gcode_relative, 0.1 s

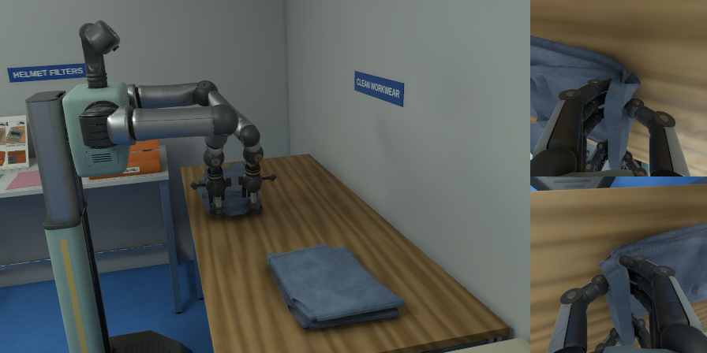R 423 72 848, 3 26 -96, 2 96 26, 12, tips 0 -13 143, 23 10 145, 0 16 147, -23 13 146. L 554 73 848, -3 27 -96, -2 -96 -27, 11, tips 0 10 142, 23 -14 145, 0 -19 146, -23 -14 145. Base. Camera 254 -1683 1558, 19 93 -32, 98 -22 -5

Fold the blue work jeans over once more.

T1 G91 G1 X0.7 Y-5.0 Z8.6 A-0.3 B-0.1 C0.1 S0.0
T2 G91 G1 X-0.1 Y-4.6 Z8.8 A0.0 B0.0 C0.0 S0.0
